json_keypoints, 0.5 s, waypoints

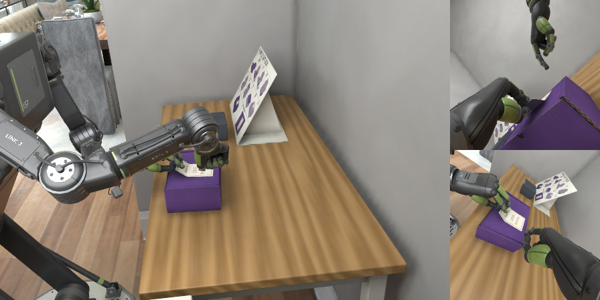R 570 -158 141, -1 0 -100, 18 98 0, 0, tips 32 78 94, 29 110 121, 6 40 64, -10 38 59, -22 37 55. L 478 -10 105, 77 34 -54, -57 1 -82, 0, tips 15 -40 124, 24 -50 126, 6 -51 125, -10 -42 56, -22 -42 51. Base. Camera 621 -1114 701, 0 89 -45, 100 -3 -6
{"right": {"points": [570.8, -158.1, 261.0, 567.9, -168.3, 141.0, 571.6, -148.6, 140.9], "thumb": [32.5, 78.0, 94.2], "index": [28.7, 109.8, 121.2], "middle": [5.8, 40.0, 64.1], "ring": [-9.9, 37.9, 58.9], "little": [-22.1, 37.2, 54.9]}, "left": {"points": [385.6, -51.2, 169.0, 472.6, -10.1, 96.6, 484.1, -10.3, 113.0], "thumb": [14.9, -39.8, 124.0], "index": [23.6, -50.2, 125.7], "middle": [6.0, -51.1, 124.7], "ring": [-10.4, -42.5, 56.3], "little": [-21.8, -41.7, 51.4]}, "base": [0.0, 0.0, 0.000]}

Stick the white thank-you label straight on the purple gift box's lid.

{"right": {"points": [571.2, -84.2, 237.3, 568.3, -94.4, 117.3, 572.0, -74.7, 117.3], "thumb": [33.1, 78.3, 94.6], "index": [27.9, 110.1, 121.3], "middle": [5.8, 39.6, 64.1], "ring": [-9.9, 38.0, 58.9], "little": [-21.7, 37.0, 55.4]}, "left": {"points": [386.9, -52.4, 170.0, 472.5, -8.5, 97.5, 483.9, -8.4, 113.9], "thumb": [15.9, -52.1, 119.8], "index": [21.1, -41.5, 122.1], "middle": [5.3, -45.6, 122.4], "ring": [-10.6, -42.7, 56.0], "little": [-21.2, -40.8, 52.1]}, "base": [0.1, -0.2, 0.000]}
